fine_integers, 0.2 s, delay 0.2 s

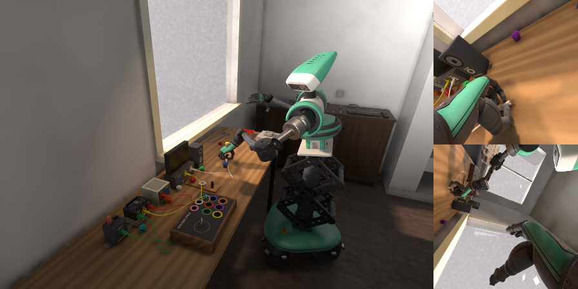R 514 -215 295, 85 51 -14, -44 82 35, 96, tips 15 -12 123, 21 106 124, 4 106 125, -13 107 122, -28 104 102. L 503 232 3, -1 -1 -100, -90 -43 2, 8, tips 18 -31 106, 18 -63 108, 6 -43 74, -10 -40 66, -21 -39 60. Base. Camera -35 1515 746, 39 -82 -41, -90 -43 0
51365,-21467,29522,-1596,17455,6700,9600,1501,-1211,12304,2109,10570,12422,397,10637,12530,-1252,10676,12160,-2814,10441,10219,50266,23247,303,26414,-16663,-91,756,1785,-3058,10594,1775,-6290,10761,642,-4336,7436,-991,-4030,6572,-2131,-3878,5954,0,0,0

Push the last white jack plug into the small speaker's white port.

51385,-21471,29540,-1597,17454,6703,9600,1492,-1200,12307,2112,10562,12425,393,10631,12533,-1256,10666,12164,-2816,10434,10224,50263,23267,-695,26437,-16657,-40,758,1793,-3038,10598,1801,-6285,10833,636,-4330,7490,-996,-4039,6572,-2044,-3875,5962,4,1,-2
